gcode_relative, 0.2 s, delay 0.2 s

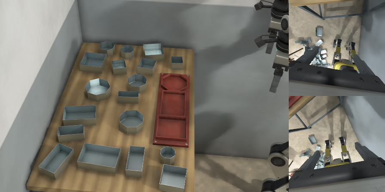R 331 -80 261, 0 0 -100, 0 -100 0, 110. L 283 191 303, 0 0 -100, 0 -100 0, 110. Base. Camera 323 1207 1065, 29 -68 -68, -92 -40 1

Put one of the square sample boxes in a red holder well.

M100 (base) 0.0 0.0 2.7
